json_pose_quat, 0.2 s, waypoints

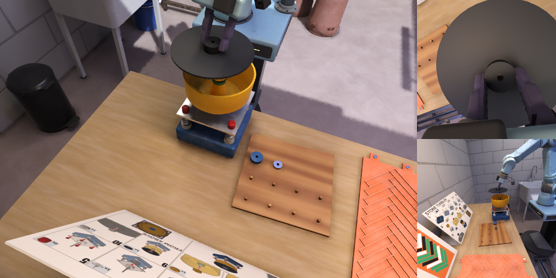R 584 138 283, 40 -9 -91, -22 -98 0, 33. Base. Camera 1016 275 605, -55 -19 -82, -37 93 3
{"arm": {"position": [0.584, 0.138, 0.283], "rotation": [0.022, 0.972, -0.108, 0.208], "gripper": 0.033}, "base": [0.000, 0.000, 0.000]}

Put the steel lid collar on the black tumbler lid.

{"arm": {"position": [0.571, 0.152, 0.273], "rotation": [0.023, 0.972, -0.108, 0.206], "gripper": 0.001}}
